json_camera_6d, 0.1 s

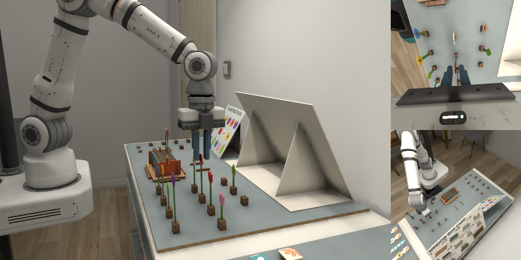R 16 64 741, 1 98 21, 95 -7 29, 16. Camera 359, -1 -98 -21
{"arm": {"position": [0.016, 0.064, 0.741], "rotation": [-0.301, -0.199, 0.933, 0.954, -0.070, 0.293], "gripper": 0.016}}

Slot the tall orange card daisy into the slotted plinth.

{"arm": {"position": [0.016, 0.068, 0.741], "rotation": [-0.301, -0.198, 0.933, 0.954, -0.072, 0.292], "gripper": 0.016}}
